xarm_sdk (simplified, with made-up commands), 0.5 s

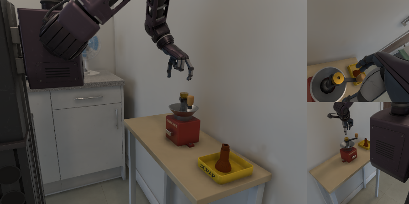R 452 -95 261, 1 0 -100, 57 -82 0, 67, tips 13 0 104, 20 79 106, 5 79 106, -9 34 53, -19 34 47. Base. Camera 42 -771 386, 40 87 -28, 91 -41 1
arm.set_servo_cartesian([452.0, -95.2, 260.8, 179.8, -0.4, 34.7])
arm.set_gripper_position(703)
arm.move_thumb(12.6, -0.3, 104.3)
arm.move_index(20.0, 79.0, 105.6)
arm.move_middle(4.8, 78.9, 105.7)
arm.move_ring(-8.6, 34.4, 53.1)
arm.move_little(-18.6, 33.5, 47.3)
base.move(0.0, 0.0, 0.0)

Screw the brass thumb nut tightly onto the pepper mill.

arm.set_servo_cartesian([396.4, -88.5, 302.3, 180.0, 0.1, 45.7])
arm.set_gripper_position(706)
arm.move_thumb(12.3, -1.4, 104.3)
arm.move_index(20.0, 78.9, 105.7)
arm.move_middle(4.8, 79.1, 105.7)
arm.move_ring(-8.6, 34.3, 55.5)
arm.move_little(-17.6, 33.6, 48.7)
base.move(-0.1, -0.1, 0.0)
